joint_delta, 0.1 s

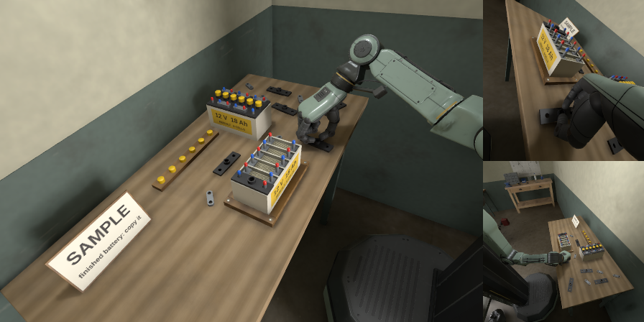R joints 24 -7 114 35 -92 -62, 443 -28 15, -3 2 -100, 72 69 0, 4, tips 22 38 128, 25 70 130, 8 52 87, -14 49 77. Torso joints 678. Base. Camera 279 571 539, 42 -58 -70, -85 -52 -9

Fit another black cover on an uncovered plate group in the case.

R494507538500467530496t501505499i501496499m500500496r500500497 B500500500
